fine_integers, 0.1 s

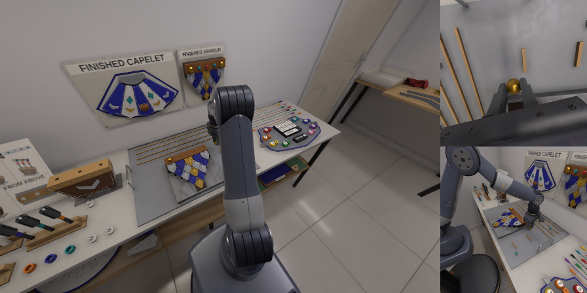R 564 -163 77, 0 0 -100, -99 -17 0, 26. Base. Camera 12 114 675, 61 -33 -72, -48 -88 0
56399,-16282,7708,24017,-20251,-20,2589,0,0,0

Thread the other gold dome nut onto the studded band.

56376,-11918,9453,27856,-14635,-54,1697,-15,-11,-1
